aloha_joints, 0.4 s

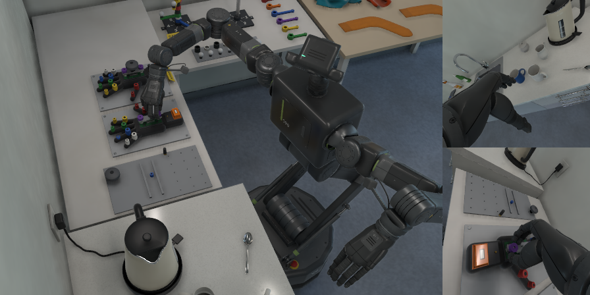R joints 83 91 -75 107 108 -59 -29, 413 -407 938, 0 0 -100, 76 64 0, 26, tips 15 26 124, 23 67 125, 6 68 125, -10 41 66, -21 39 60. L joints 33 105 11 95 105 -91 8, 351 503 1199, 0 0 -100, -100 0 0, 96, tips 15 12 123, 21 -106 124, 4 -106 125, -13 -107 122, -28 -104 102. Torso joints 242. Base. Camera 914 705 2250, -37 -50 -78, -83 55 4
[0.572, 1.833, 0.200, 1.654, 1.832, -1.582, 0.132, 1.00, 0.015, 0.012, 0.123, 0.021, -0.106, 0.124, 0.004, -0.106, 0.125, -0.013, -0.107, 0.122, -0.028, -0.104, 0.102, 1.441, 1.595, -1.313, 1.873, 1.884, -1.024, -0.499, 0.27, 0.015, 0.026, 0.124, 0.023, 0.067, 0.125, 0.006, 0.068, 0.125, -0.010, 0.041, 0.066, -0.021, 0.039, 0.060, 0.242, 0.000, 0.000, 0.000]

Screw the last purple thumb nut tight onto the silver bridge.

[0.572, 1.833, 0.200, 1.654, 1.832, -1.582, 0.132, 1.00, 0.015, 0.012, 0.123, 0.021, -0.106, 0.124, 0.004, -0.106, 0.125, -0.013, -0.107, 0.122, -0.028, -0.104, 0.102, 1.438, 1.602, -1.314, 1.881, 1.880, -1.018, -0.490, 0.22, 0.015, 0.030, 0.124, 0.023, 0.063, 0.125, 0.006, 0.064, 0.125, -0.010, 0.041, 0.065, -0.021, 0.039, 0.059, 0.242, 0.000, 0.000, 0.000]
